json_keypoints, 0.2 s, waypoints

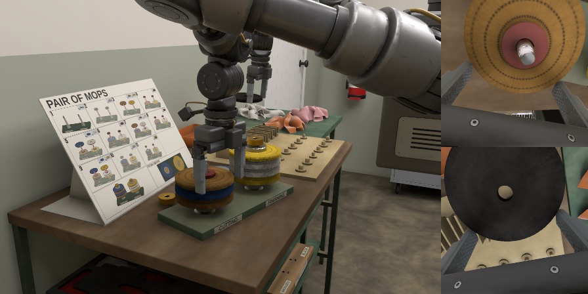R 608 -481 165, 8 -3 -100, -9 -100 2, 107. L 429 207 105, 0 0 -100, -28 -96 0, 110. Camera 93 913 405, 41 -87 -28, -90 -43 0
{"right": {"points": [598.3, -477.6, 284.6, 613.1, -418.4, 163.4, 602.3, -544.5, 166.6]}, "left": {"points": [428.9, 207.6, 224.7, 410.6, 145.1, 104.7, 447.1, 269.9, 104.6]}}

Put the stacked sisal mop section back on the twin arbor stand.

{"right": {"points": [597.9, -477.5, 285.1, 612.4, -423.0, 164.1, 602.4, -539.6, 167.0]}, "left": {"points": [423.6, 209.5, 236.5, 405.4, 146.9, 116.6, 442.0, 271.7, 116.4]}}
